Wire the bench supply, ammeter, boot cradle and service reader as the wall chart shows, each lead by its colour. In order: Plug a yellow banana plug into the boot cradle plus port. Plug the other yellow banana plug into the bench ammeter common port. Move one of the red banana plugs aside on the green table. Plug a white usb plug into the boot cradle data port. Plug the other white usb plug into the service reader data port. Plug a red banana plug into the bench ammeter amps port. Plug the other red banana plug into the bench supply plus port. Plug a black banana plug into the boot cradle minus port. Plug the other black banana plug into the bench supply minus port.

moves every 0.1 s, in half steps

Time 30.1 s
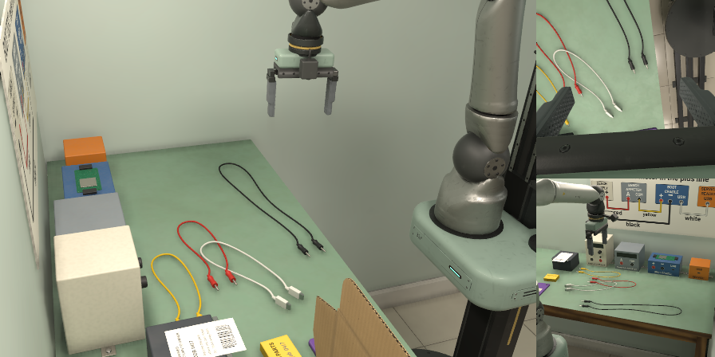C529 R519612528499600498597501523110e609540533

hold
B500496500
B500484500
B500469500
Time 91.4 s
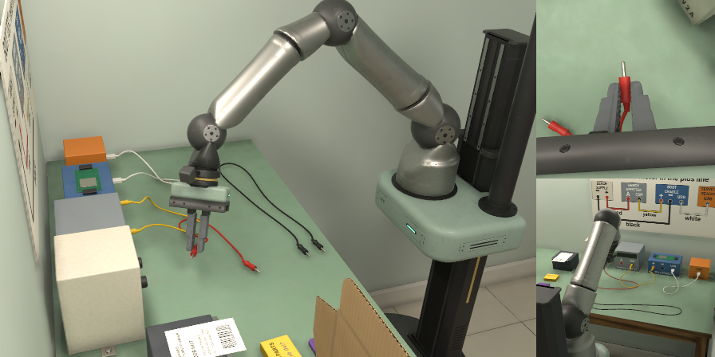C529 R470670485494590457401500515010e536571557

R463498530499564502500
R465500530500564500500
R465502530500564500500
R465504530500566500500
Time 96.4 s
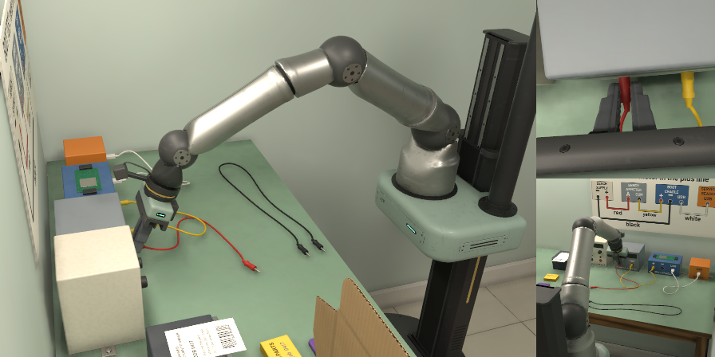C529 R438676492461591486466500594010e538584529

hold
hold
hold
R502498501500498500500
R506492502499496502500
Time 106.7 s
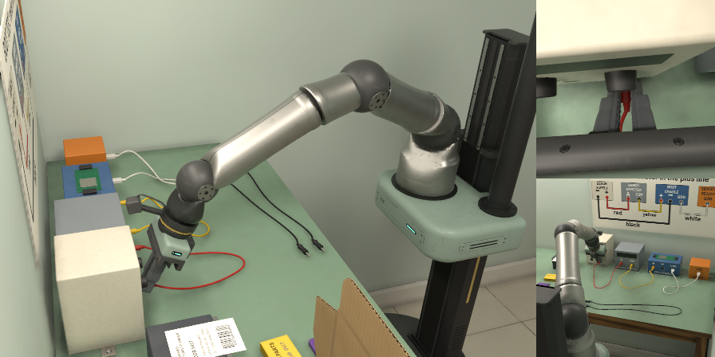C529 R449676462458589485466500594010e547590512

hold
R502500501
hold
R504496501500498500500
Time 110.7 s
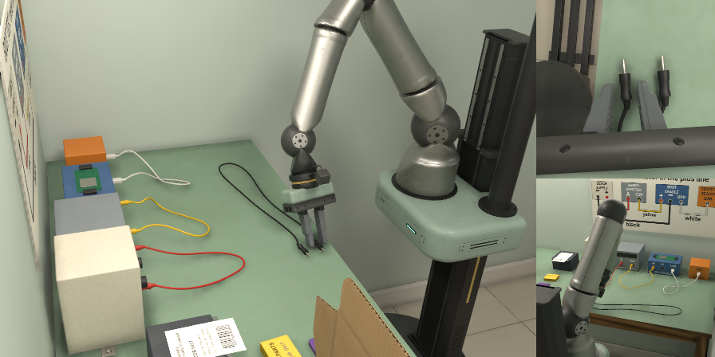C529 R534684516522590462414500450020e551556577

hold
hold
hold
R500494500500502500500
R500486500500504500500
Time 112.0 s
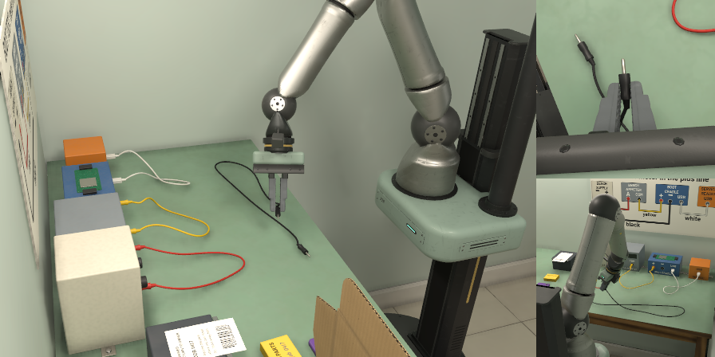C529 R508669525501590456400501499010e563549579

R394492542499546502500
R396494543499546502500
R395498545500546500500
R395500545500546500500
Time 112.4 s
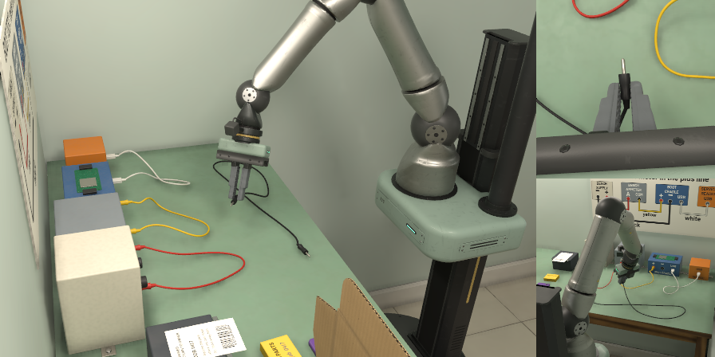C529 R484668534486590458406501534010e557553580

R395502545501546502500
R395504545501548502500
R395506545499548502500
R395508545499548502500
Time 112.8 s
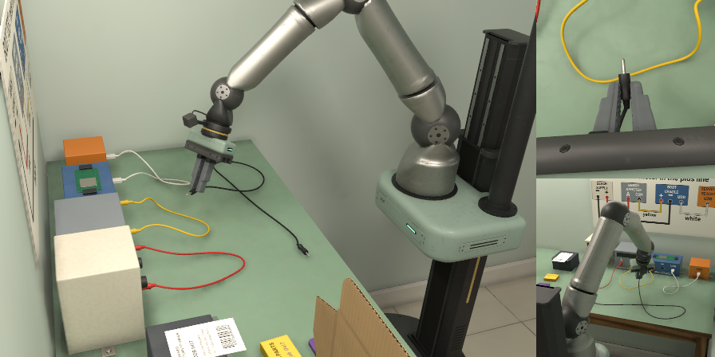C529 R464668542473590465421501562010e548558577

R397512545502548501500
R399512546502548501500
R403512539499544502500
R412514528499540502500
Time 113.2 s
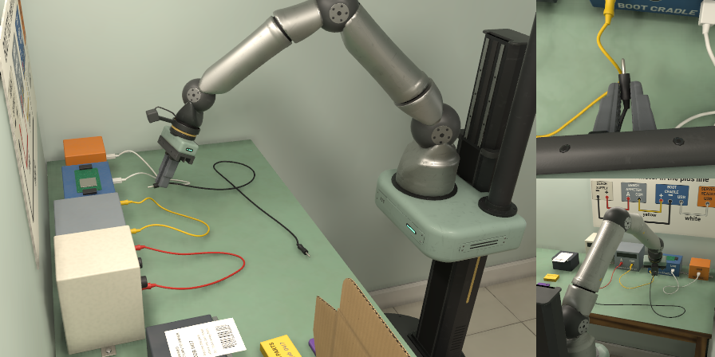C529 R441671552462590476448501585010e538567571

R424518513501532502500
R441520497502522501500
R459518491500512500500
R473512491499508502500e485524477
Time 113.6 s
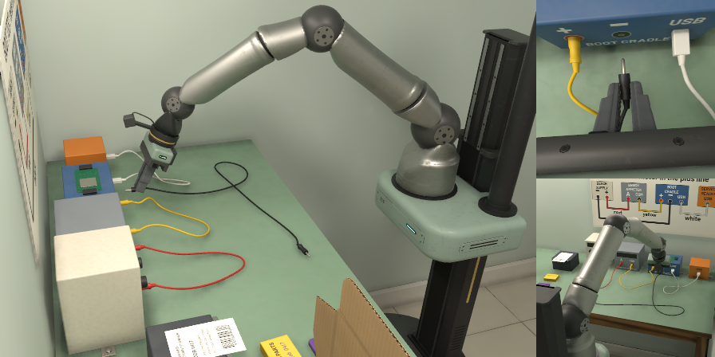C529 R428675552459590484464500593010e530577564

R485506496
hold
hold
hold
hold
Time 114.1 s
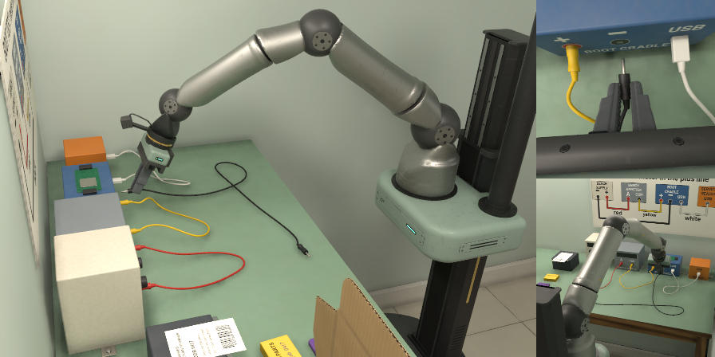C529 R426676552458589485466500594010e529578562

R499500498
R495500497
R491500494
R489500493
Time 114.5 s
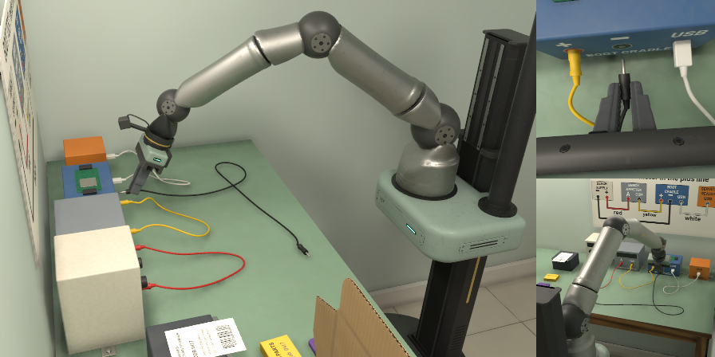C529 R424676551458589485466500594010e529579561

R489498495
R490500497
R491500496
R489500495
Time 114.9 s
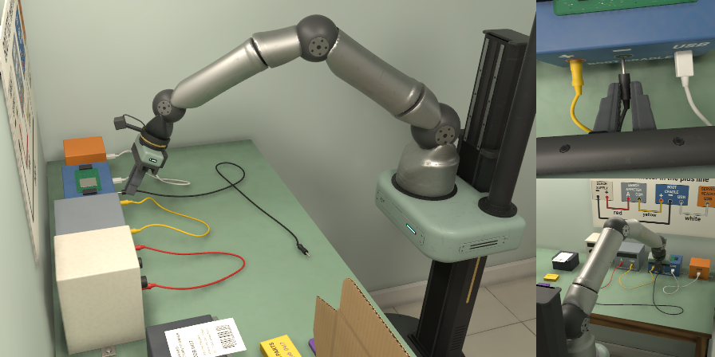C529 R422676550458589485466500594010e527581560

R488500497
R488500497
R489500495
R487500494
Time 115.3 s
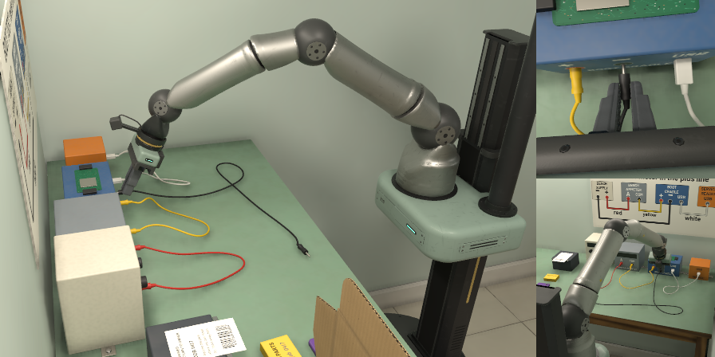C529 R420676549458590485466500594010e526583560

R485500494
R487500494
R486500492
R482500491
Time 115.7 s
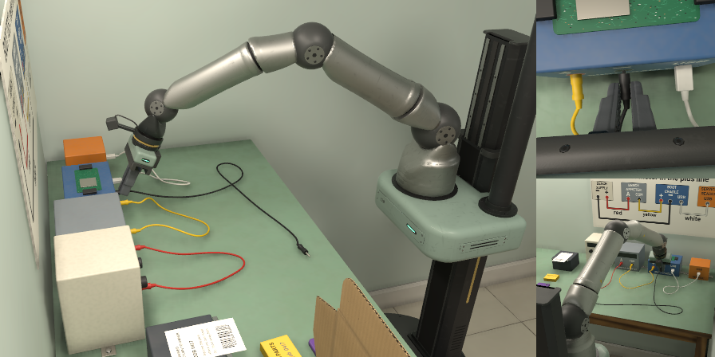C529 R419676549459590485466500594010e525585559

R480500491
R482500491
R476500490
R498502499499500502500
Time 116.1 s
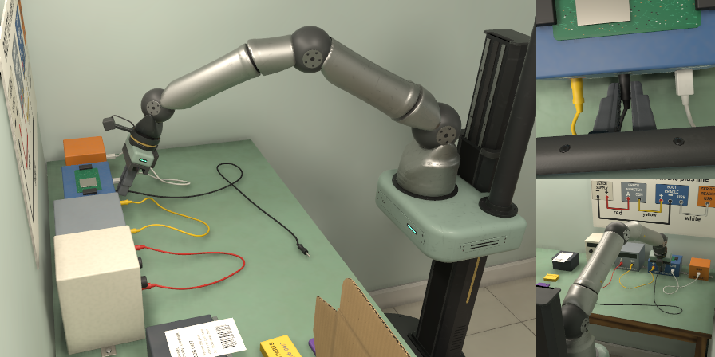C529 R418676549461591485466500594010e524587559

hold
R499500498
hold
hold
hold
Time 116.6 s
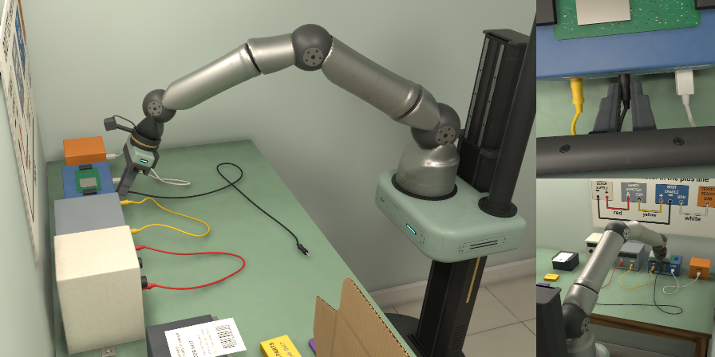C529 R418676549459590485466500594010e525586559

R501500498499500504500
hold
R502498499
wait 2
R500500500500500500500
hold
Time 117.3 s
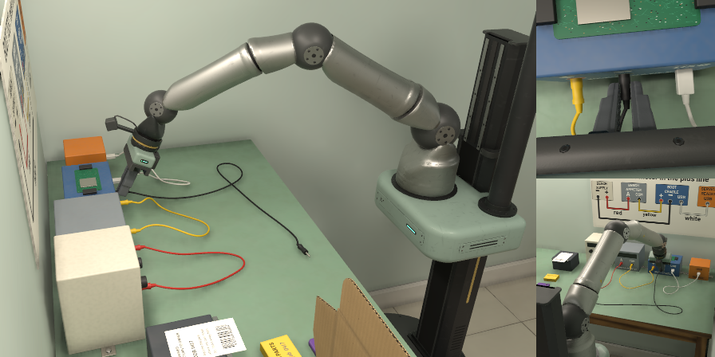C529 R418676548458589485466500594010e525585559

hold
hold
R500500500500500500516
hold
hold
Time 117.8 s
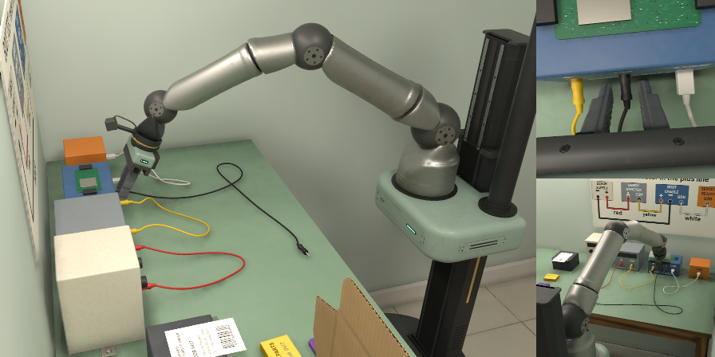C529 R418676548458590486466499594026e525585559

hold
R504496501500498500500
R510490503500494500500
R519482505500490500500
R533468507500484500500
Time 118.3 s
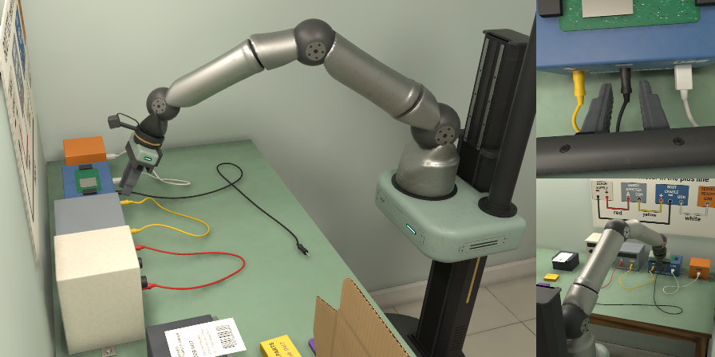C529 R420674549458590484463499593026e527582561

R551460503500474500500
R571462490498464499500
R588472473498458499500
R597480461500454500500
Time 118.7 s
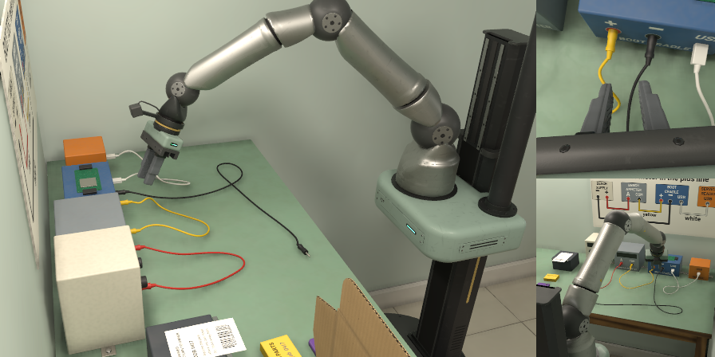C529 R435666547463589473441500580026e536570569

R602484457500450500500
R603486455501448498500
R605488455499450498500
R605494453499450498500
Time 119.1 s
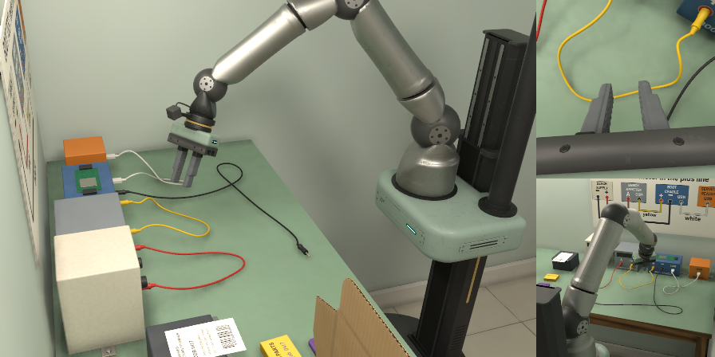C529 R458663538476589462415499553026e546560575

R605496455500448500500
R605498453501448498500
R607502456499448498500
R607506456499446498500
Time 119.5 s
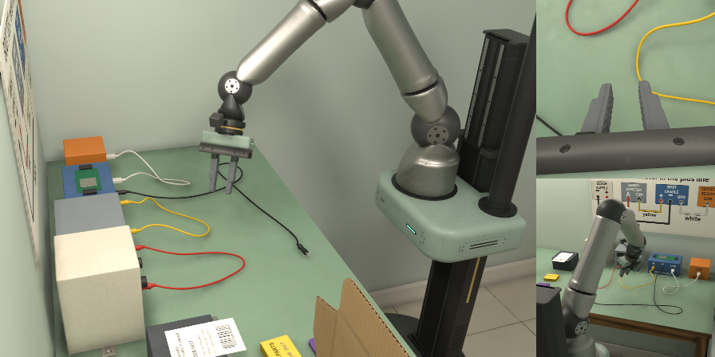C529 R479662530490589456402499521026e554555578

R606508458499446498500
R606508458501446498500
R603512461500446500500
R601514461498448499500e512492485
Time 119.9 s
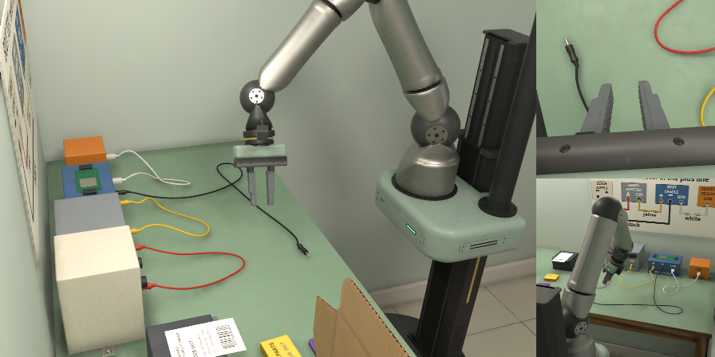C529 R505664520511589456403499475026e559552578

R592518466499454498500
R576524472501464498500
R557526482500474500500
R534522488500484500500
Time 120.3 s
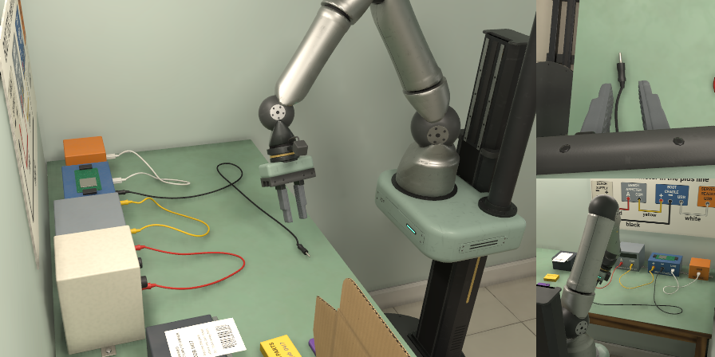C529 R521668514523589460413500450026e559551575

R518514494501492498500
R507506498
hold
R500500500
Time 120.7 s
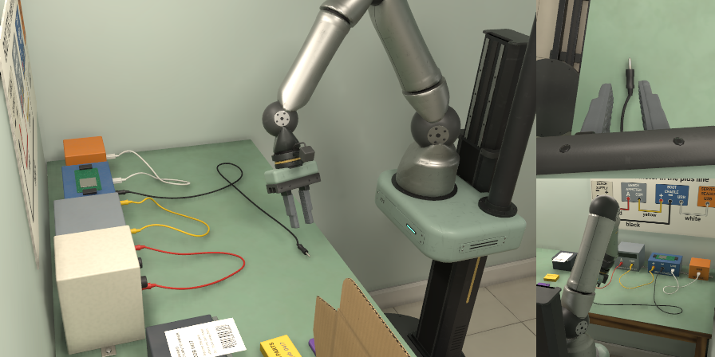C529 R525671513525589462416500445026e558552574

hold
R501504498500500500497
R499514496500502500500
R500526494500506500500
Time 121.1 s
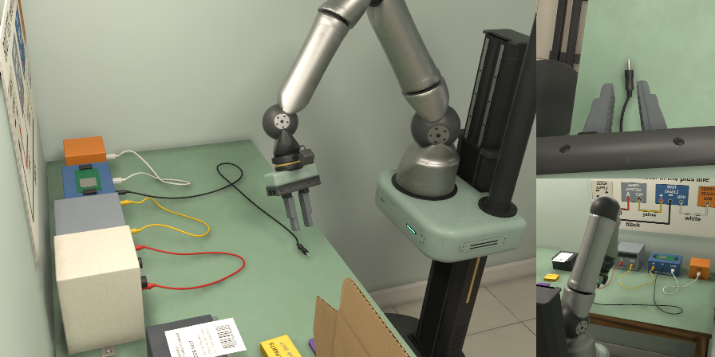C529 R525673513525589461415500447023e557553574

R501538490499508502500
R501546488499508502500
R501544490500506500500
R502534494
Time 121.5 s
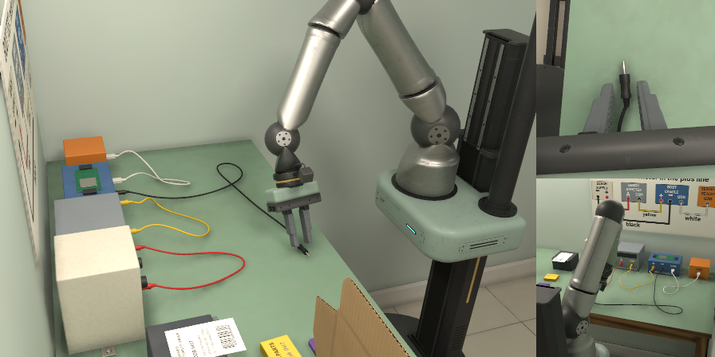C529 R525683511523589460413500451023e550557573

R501520498
R500510500
hold
hold
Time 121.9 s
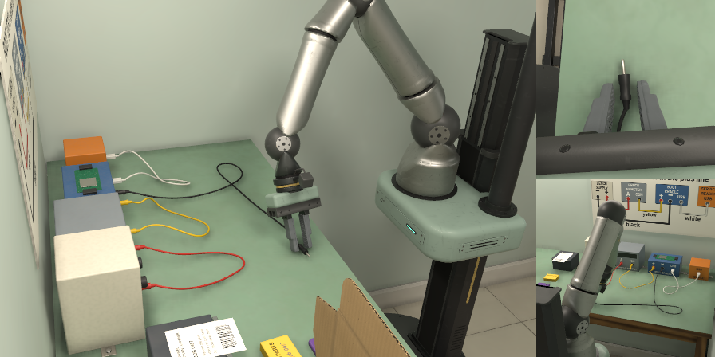C529 R525684510522589460413500451023e548559573

R500500500500500500477
hold
hold
hold
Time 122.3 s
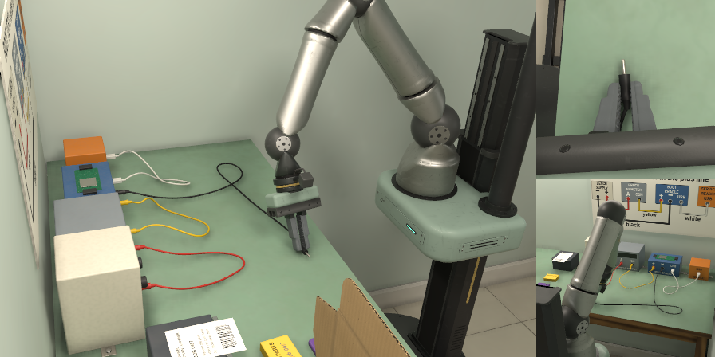C529 R525684510523589460413500451010e548559573

hold
R500492500500502500500
R500482500500506500500
R499464498500514500500
